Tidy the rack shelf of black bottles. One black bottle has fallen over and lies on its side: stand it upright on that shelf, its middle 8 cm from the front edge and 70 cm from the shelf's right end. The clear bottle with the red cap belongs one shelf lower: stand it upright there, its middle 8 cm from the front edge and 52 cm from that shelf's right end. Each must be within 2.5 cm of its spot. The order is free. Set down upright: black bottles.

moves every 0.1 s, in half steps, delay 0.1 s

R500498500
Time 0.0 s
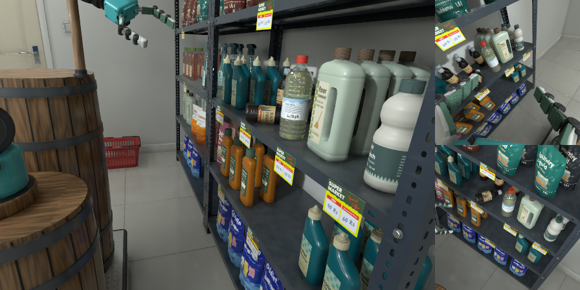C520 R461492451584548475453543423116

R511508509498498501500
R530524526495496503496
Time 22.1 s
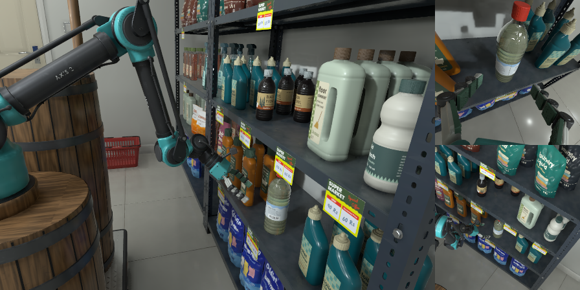C520 R532624471577561483478500402104

hold
hold
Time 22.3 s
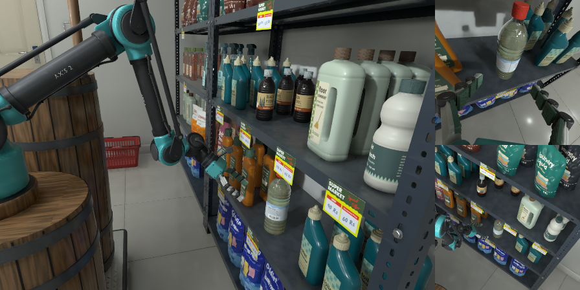C520 R530623472577562483478500402104

hold
hold
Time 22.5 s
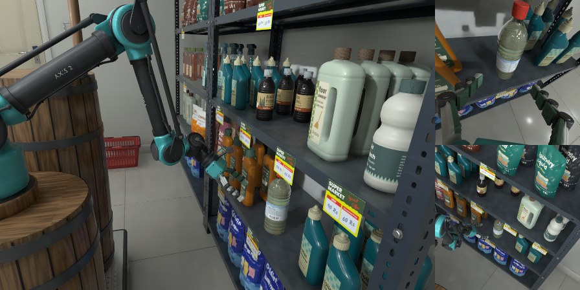C520 R530623472577562482478500402104

hold
hold
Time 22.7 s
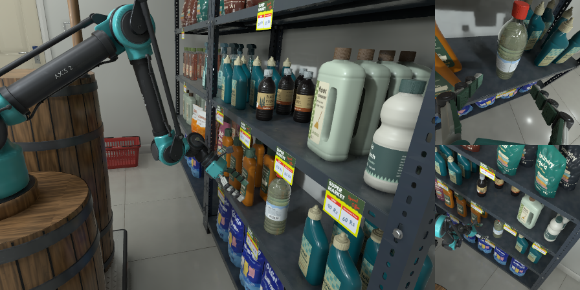C520 R530623472577562482478500402104

hold
hold
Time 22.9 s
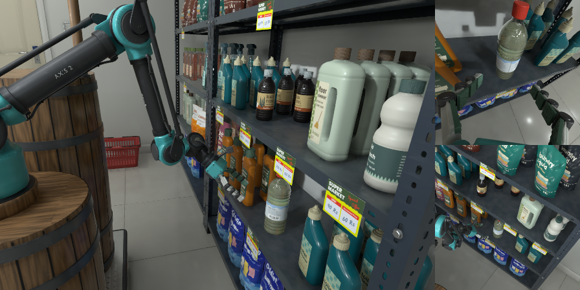C520 R530623472577562482478500402104

hold
hold
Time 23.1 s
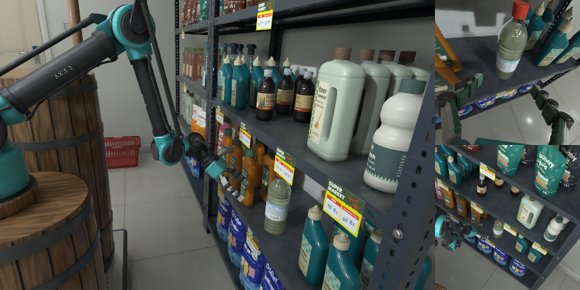C520 R530623472577562482478500402104

done
